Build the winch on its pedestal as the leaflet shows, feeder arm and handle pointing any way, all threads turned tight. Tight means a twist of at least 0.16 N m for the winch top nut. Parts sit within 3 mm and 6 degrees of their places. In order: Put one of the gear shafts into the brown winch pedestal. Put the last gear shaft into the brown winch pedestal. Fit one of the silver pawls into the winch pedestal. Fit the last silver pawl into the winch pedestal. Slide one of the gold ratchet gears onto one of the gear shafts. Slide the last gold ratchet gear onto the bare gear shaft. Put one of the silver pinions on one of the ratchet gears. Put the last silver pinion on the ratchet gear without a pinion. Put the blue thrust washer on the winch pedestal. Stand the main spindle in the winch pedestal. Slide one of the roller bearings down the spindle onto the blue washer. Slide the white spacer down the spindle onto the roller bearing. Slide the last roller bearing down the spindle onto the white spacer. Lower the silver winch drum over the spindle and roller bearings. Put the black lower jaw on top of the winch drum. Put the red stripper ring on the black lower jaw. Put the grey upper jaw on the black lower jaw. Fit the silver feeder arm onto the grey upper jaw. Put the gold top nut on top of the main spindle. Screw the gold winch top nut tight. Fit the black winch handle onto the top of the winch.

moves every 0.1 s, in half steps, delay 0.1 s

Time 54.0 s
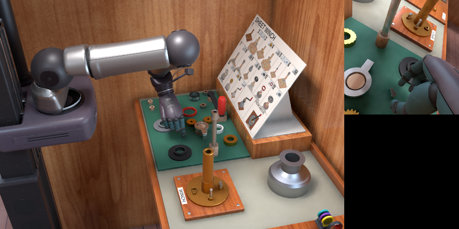C535 R503731551518598510533503406016t515525624i515568626m507543574r490540566l479539559e504626505

R502488486498408498500
R502488486499412496500e489448462
R502488488499416496500e487452458
R499490490498432498500
R499492492498448498500
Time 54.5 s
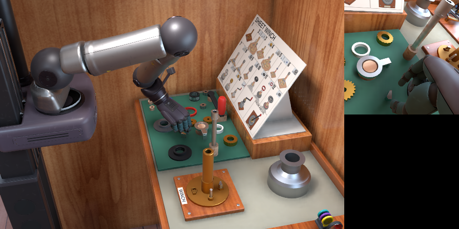C535 R503728549511598518584501446016t515525624i515568626m507543574r490540566l479539559e501615497

R499496496500470498500
hold
hold
hold
R498498498500500500500
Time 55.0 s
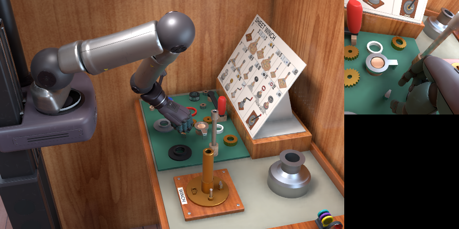C535 R503728548508598519593500462016t515525624i515568626m507543574r490540566l479539559e500613495

hold
R500506500
R503520506
R503530508
R503532510
R503528506
R501524504500498500500
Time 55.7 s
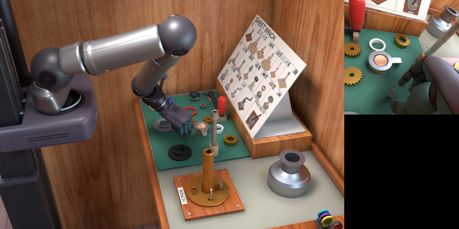C535 R504733550508598519593500462016t515525624i515568626m507543574r490540566l479539559e502618498

R500518502
hold
R498504500
hold
Rt500506500i500494500
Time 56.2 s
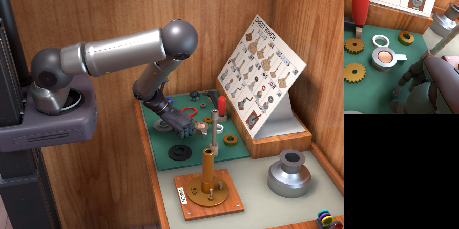C535 R504736551508598519593500463016t515525624i515568626m507543574r490540566l479539559e502620499

hold
Rt500505500i500493500
Rt500505500i500493500
Rt500504500i501493500
Rt501502499i501495498
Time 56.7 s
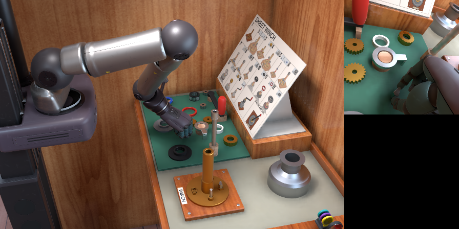C535 R504736551508598519593500463006t515531625i515561627m507543574r490540566l479539559e502620499

Rt501507498i502492497m500500498r500500498l500500499
Rt501511497i502489496m500500497r500500497l500500497
Rt501512497i501491497m500500497r500500497
Ri501489497m500500497r500500497l501500497
Rm500500497r500500497
